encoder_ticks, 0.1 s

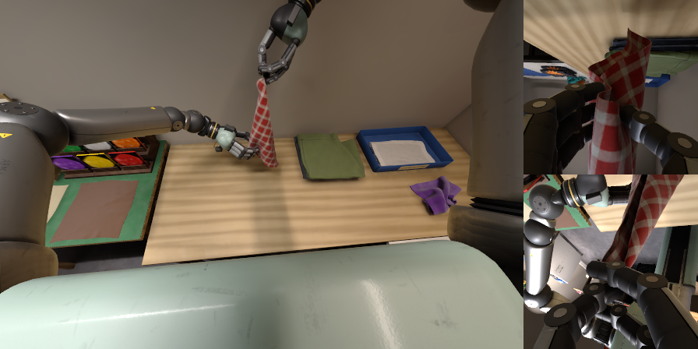R joints 124 12 -136 58 -43 93 -92, 591 -56 1232, -45 55 -71, -38 -83 -40, 0, tips 0 4 141, 23 -12 140, 0 16 152, -23 -13 140. L joints 88 31 -120 79 -7 47 -28, 571 -12 955, -19 -86 -47, 98 -21 0, 18, tips 0 18 145, 23 -15 147, 0 -18 146, -23 -15 147. Torso joints 771. Base. Head -5 58. Camera 125 -5 1482, 52 -5 -85, -9 -100 0
3460,2187,505,2708,1556,3101,1002,0,0,4,141,23,-12,140,0,16,152,-23,-13,140,3048,2398,681,2946,1964,2581,1735,18,0,18,145,23,-15,147,0,-18,146,-23,-15,147,771,0,0,2048,1992,2709

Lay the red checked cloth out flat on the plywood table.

3460,2187,505,2708,1556,3101,1002,0,0,18,131,23,-13,140,0,-15,138,-23,-13,140,3048,2398,681,2946,1964,2581,1735,10,0,13,145,23,-10,147,0,-14,146,-23,-10,147,771,0,0,2048,1992,2709
